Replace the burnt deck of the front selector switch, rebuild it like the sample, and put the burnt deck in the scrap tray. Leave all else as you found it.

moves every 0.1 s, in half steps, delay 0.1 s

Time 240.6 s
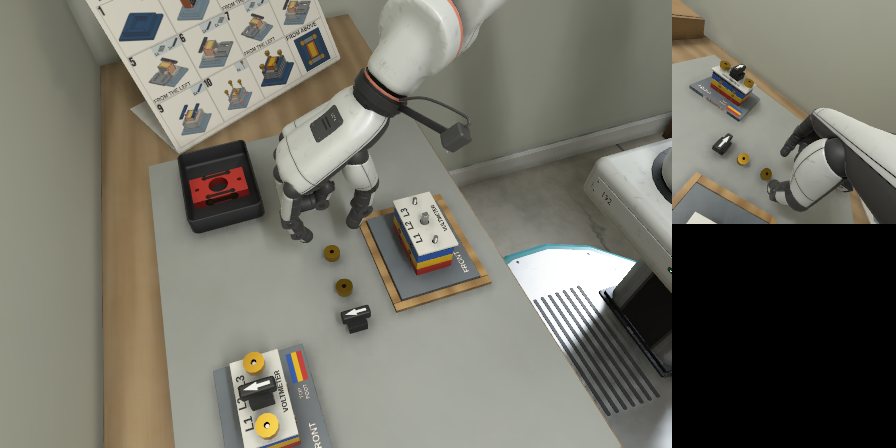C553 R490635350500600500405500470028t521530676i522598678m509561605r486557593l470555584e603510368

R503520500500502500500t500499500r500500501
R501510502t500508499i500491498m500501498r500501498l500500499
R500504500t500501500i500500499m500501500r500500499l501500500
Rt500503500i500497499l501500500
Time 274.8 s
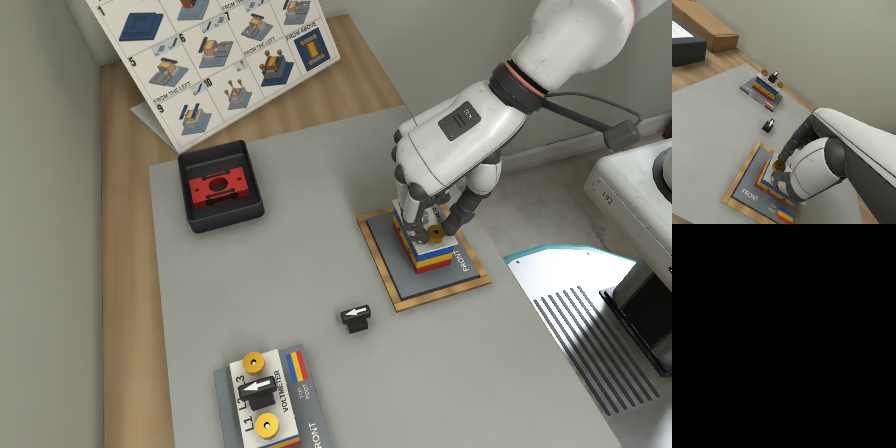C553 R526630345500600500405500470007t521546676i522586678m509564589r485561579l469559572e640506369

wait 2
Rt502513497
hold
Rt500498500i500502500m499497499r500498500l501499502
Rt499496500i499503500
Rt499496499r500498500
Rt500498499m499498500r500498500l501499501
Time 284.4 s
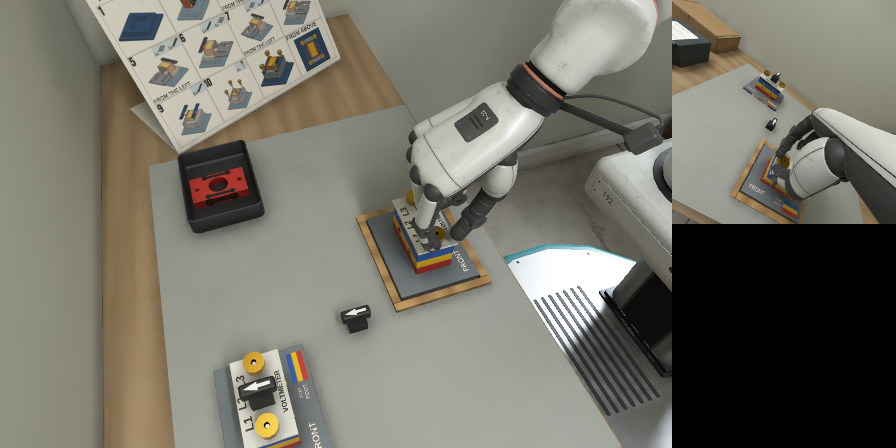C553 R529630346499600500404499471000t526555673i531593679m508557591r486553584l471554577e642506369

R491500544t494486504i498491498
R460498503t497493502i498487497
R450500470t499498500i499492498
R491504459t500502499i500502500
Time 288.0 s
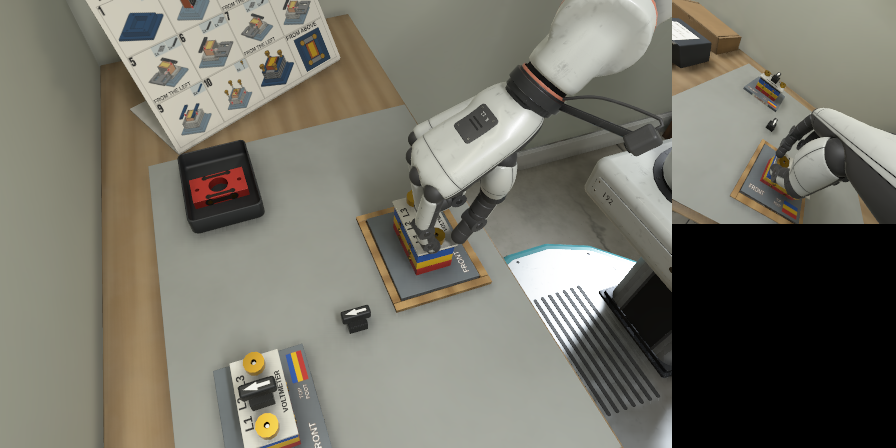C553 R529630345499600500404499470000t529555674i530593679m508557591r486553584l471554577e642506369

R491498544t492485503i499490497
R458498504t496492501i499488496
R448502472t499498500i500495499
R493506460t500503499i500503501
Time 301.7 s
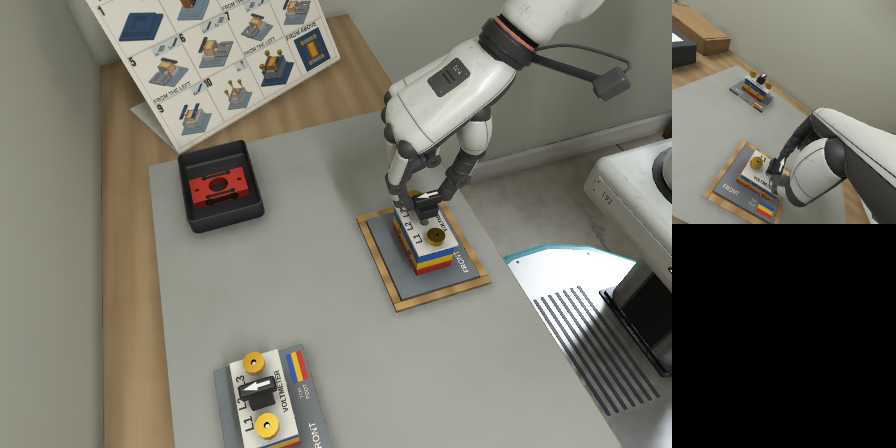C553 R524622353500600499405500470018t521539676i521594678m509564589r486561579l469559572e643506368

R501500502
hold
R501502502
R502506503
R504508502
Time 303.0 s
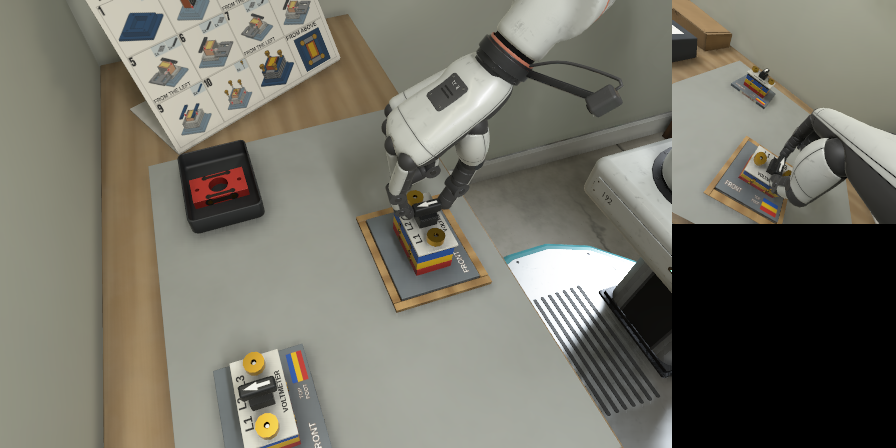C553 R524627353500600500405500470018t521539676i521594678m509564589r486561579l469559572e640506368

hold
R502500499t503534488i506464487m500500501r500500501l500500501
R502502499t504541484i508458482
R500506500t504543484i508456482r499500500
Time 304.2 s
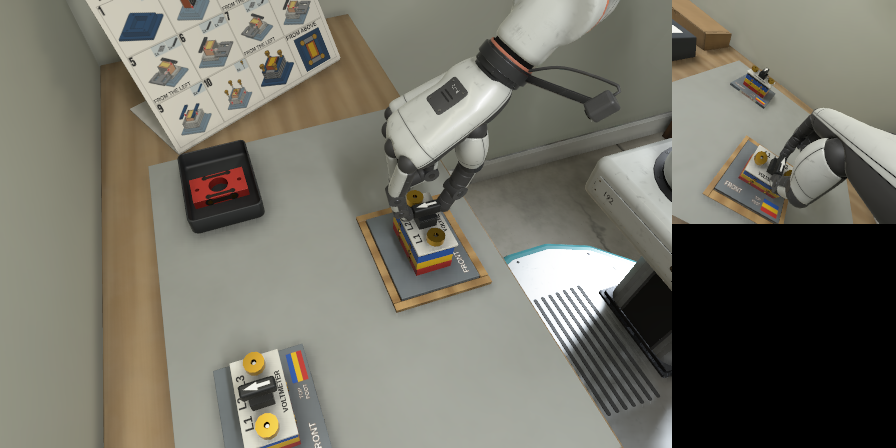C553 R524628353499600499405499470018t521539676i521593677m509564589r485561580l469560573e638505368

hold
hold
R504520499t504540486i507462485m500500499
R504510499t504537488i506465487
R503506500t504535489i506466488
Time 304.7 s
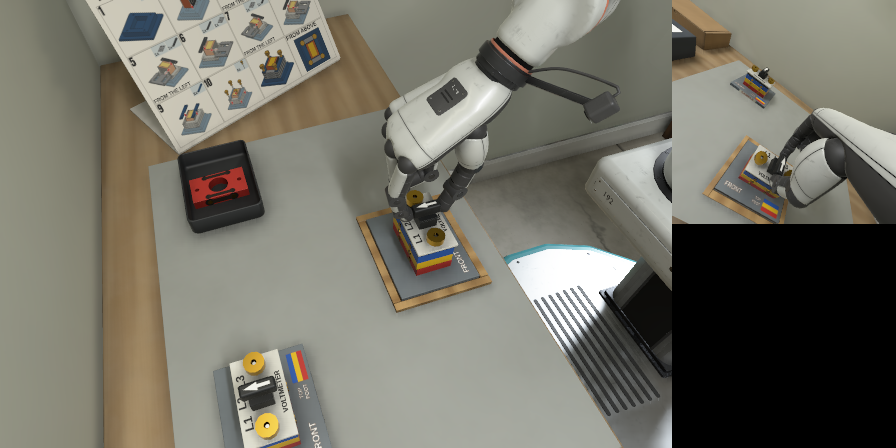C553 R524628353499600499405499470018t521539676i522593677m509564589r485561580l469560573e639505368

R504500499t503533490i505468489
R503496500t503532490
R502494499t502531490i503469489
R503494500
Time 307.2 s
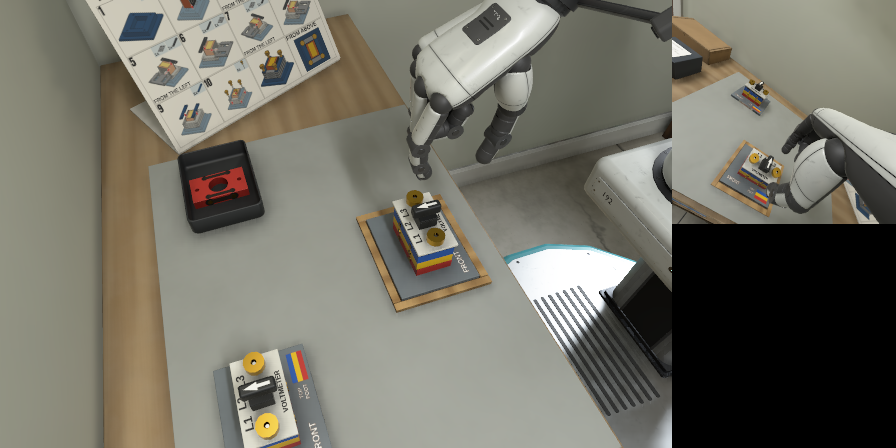C553 R531608355500600500405500470038t521525677i521607678m509562605r486557594l470556584e658509367

hold
hold
hold
hold
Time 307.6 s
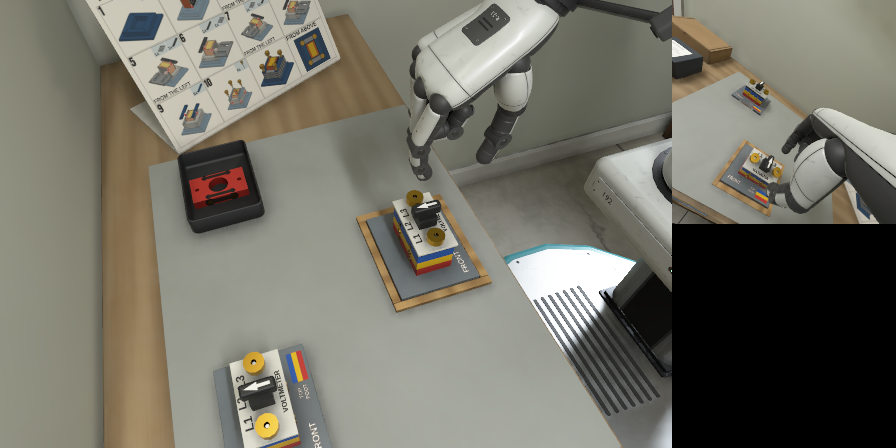C553 R531608355500600500405500470038t521525677i521607678m509562605r486557594l470556584e658509367

hold
hold
hold
hold
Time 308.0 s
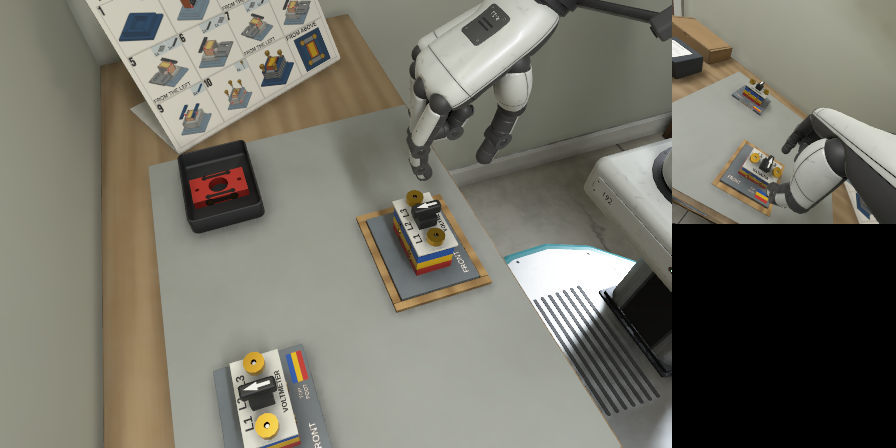C553 R531608355500600500405500470038t521525677i521607678m509562605r486557594l470556584e658509367

done
